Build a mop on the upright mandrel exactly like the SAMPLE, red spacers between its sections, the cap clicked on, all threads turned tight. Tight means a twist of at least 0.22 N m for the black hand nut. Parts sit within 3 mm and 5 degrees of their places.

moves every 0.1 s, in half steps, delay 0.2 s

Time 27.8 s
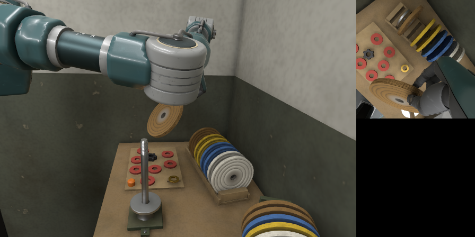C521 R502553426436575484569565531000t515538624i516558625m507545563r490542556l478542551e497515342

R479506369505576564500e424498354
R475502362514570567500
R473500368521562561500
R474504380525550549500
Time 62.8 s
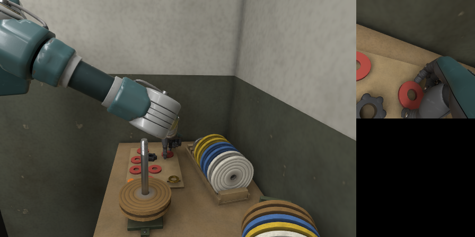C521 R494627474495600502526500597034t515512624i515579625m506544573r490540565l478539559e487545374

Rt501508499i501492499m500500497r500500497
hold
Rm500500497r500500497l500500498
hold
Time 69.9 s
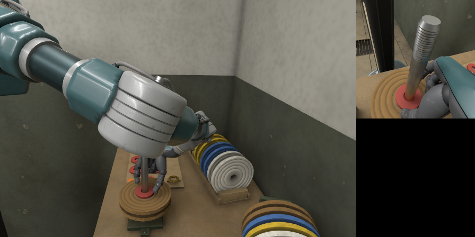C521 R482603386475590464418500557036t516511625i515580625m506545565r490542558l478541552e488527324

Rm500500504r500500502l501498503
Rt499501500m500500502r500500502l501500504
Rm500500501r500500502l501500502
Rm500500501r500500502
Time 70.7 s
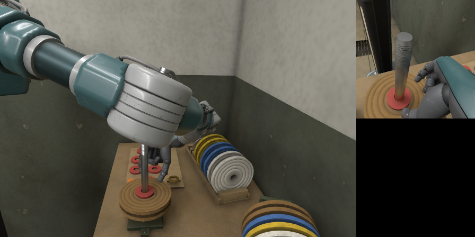C521 R485597390475590464418500557034t515513625i515580625m506544574r490540565l479539559e490525327

R569468554522524463500t500510500i500494500
R585478557529534451500t500504500i500495500
R593486559533540448500t500504500e492480472
R595486561533544452500t500505498i501492498m500500499r500500499l501500499e493484478
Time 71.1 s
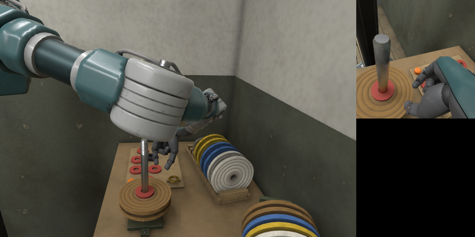C521 R494592398485595474424505564013t515526625i515565626m506544574r490540566l478539560e491522327

R595478563534544456500t500502500i500499500m499500500r500501500l501500500
R595468563536544460500
R589468557534540464500m500500501
R579480550530534468500
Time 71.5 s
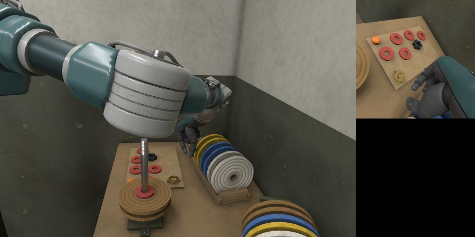C521 R512589409510599493445511583005t515531624i516560625m506544574r490540566l479539559e489519323

R560498539521526475500
R539514524513514485500
R517518511504506492500
hold
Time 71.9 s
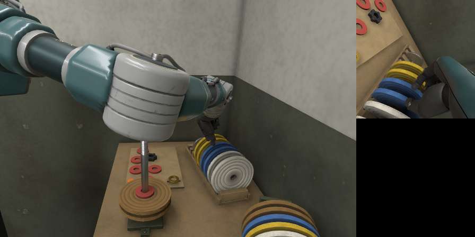C521 R531584421533594509470502595008t515530625i515563626m506543574r490541566l479539560e489521323

R498502500
hold
hold
R502508500
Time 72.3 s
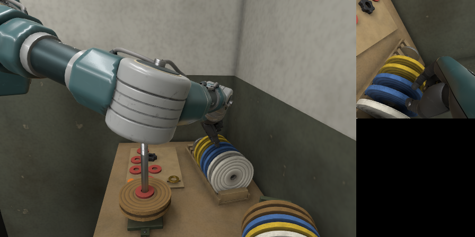C521 R535587423538592510474500597008t515530625i515563626m506543575r490541566l479539560e489522324

R508516500e504502508
R510522501
R510520503
R508526504
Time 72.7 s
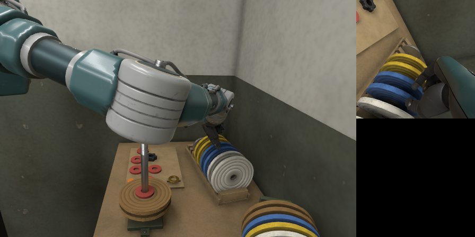C521 R536589422538592510474500597008t515530625i515563626m506543575r490541566l479539560e490522325

R510528505
R508528504
R506520502
R502512502
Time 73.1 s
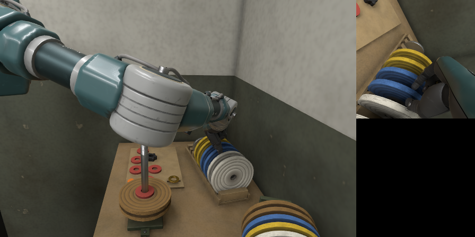C521 R538594423538592510474500597008t515530625i515563626m506543575r490541566l479539560e490525327

hold
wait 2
Rt500507500i501494500
hold
Rt500507500i501493500
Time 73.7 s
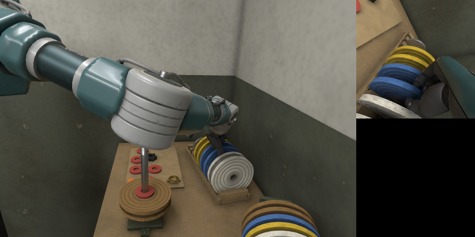C521 R540597423538592510474500597008t515530625i515563626m506543575r490541566l479539560e490526329

Rt500502499i500497499
Rt501511496i502488496m500500498r500500498l500500499
Rt502521491i503480491m500500497r500500497l500500497
Rt503527488i505475488m500500497r500500497
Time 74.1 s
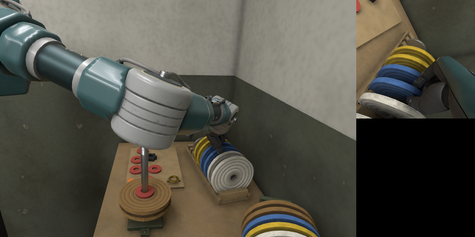C521 R540597423538592510474500597001t515535625i516558626m506543574r490541566l479539560e490526329

Rt503526489m500500497r500500497l501500497
R496494502m500500497r500500497
R496488502m500500497r500500497l501501498
R496476500m500500497r500500497l500501498
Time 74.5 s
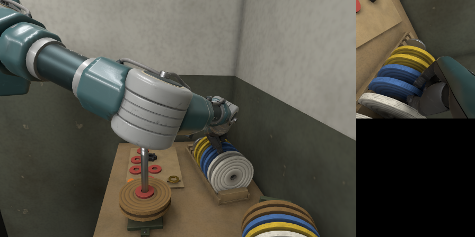C521 R540597423538592510474500597000t515536624i516557625m506544571r490540562l479539556e490526329

R496466500
R496452500m500500497r500501497l500500498
R494442500
R490430501498502502500m500500497r500501498l500501498
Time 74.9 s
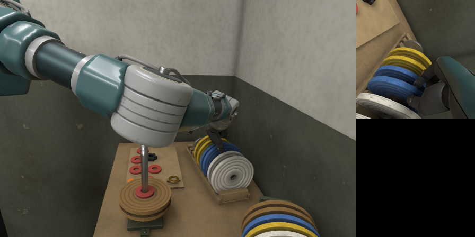C521 R539592423538592510474500597000t515536624i516557625m506544567r490540559l479540554e490525328

R484420503496506506500e506460494
R473404511491516512500
R459390514485526519500m500501498r500501499l500501499
R447384515481538527500
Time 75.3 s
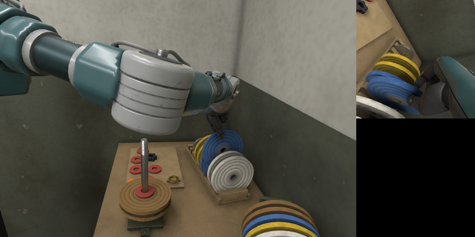C521 R538580423536593509476501597000t515536624i516557625m507544564r490541557l478541552e491519325

R439382513478548533500
R436390507476560537500e516438531
R434396496474572539500
R435412482474580539500
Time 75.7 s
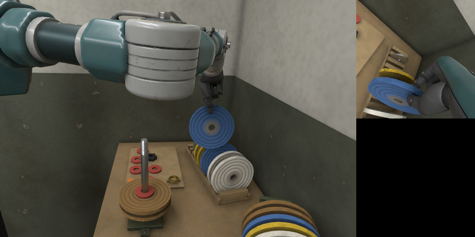C521 R527555425516598488503512599000t515536624i516557625m507545563r490542556l478542551e494508329

R440430469474586539500
R448454455472588537500
R457472448472588537500e495474490
R463490438472588541500e491482479
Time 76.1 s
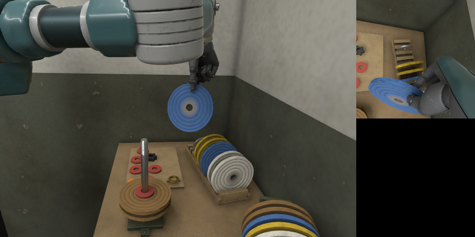C521 R513539420478594473548534581000t515536624i516557625m507545563r490542556l478542551e495498333

R468502432474586543500
R470514424475584547500
R474524422479582553500
R476532419485580557500
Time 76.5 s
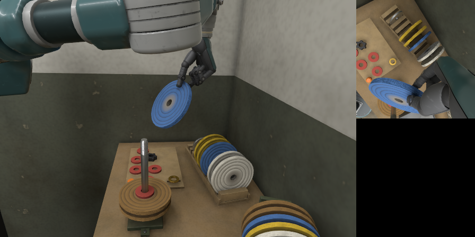C521 R505536408440578482570562535000t515536624i516557625m507545563r490542556l478542551e494494329

R478538419493576562500
R476544417503574564500
R475548415513572565500
R473552414519568559500
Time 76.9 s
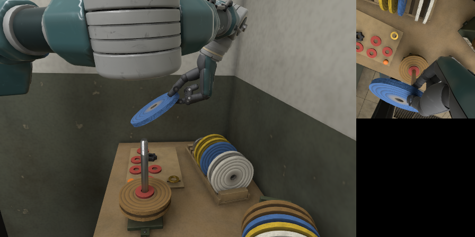C521 R500541395415552512552586498000t515536624i516557625m507545563r490542556l478542551e487500316

R470554418525560553500
R471550436522546539500
R476536457515526523500
R483520479508510508500
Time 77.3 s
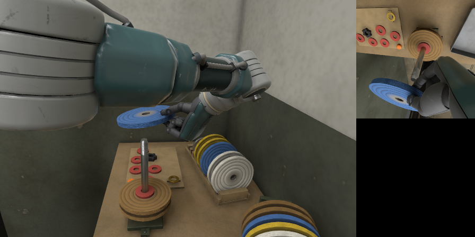C521 R495551377421506561505600497000t514536624i516557625m507545563r490542556l478542551e471506296

hold
R494500500500500500500
hold
hold
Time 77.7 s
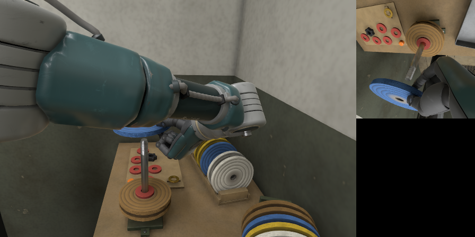C521 R493555373426498567499600501000t514536624i516557625m507545563r490542556l478542551e465506291

R502514500502500502500
R504532500506500504500
R506544498506500506500
R504544498504500504500
